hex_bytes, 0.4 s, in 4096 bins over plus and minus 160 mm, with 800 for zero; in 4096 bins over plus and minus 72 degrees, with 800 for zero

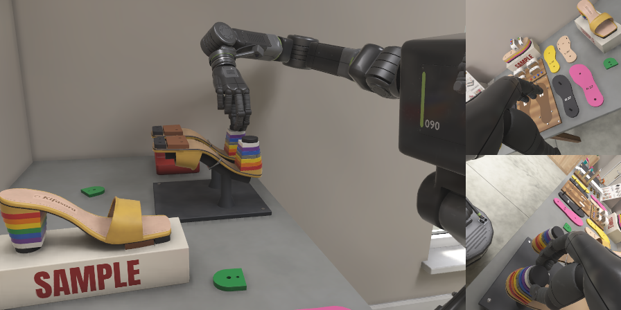R 12 178 927, 1 100 -3, 32 -3 -95, 29, tips 15 24 124, 24 68 125, 6 69 125, -9 40 57, -21 40 52. L 272 28 383, 0 100 0, 94 0 33, 96, tips 15 12 123, 21 -106 124, 4 -106 125, -13 -107 122, -28 -104 102. Base. Camera 343, 0 27 96, 100 -1 0

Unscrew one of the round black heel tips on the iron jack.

7FB7FC7FC80B7F5A619FB8067AD80580083C8018008378028008008008008008007F97F6805800800800000800800800800800800800800800800800800800800800800800800
